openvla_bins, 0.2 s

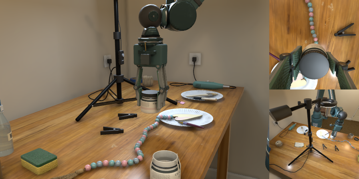R 59 42 940, 1 98 22, -91 -8 41, 72. Camera 376, -2 -97 -23

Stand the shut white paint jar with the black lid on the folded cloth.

155 119 154 128 127 128 93
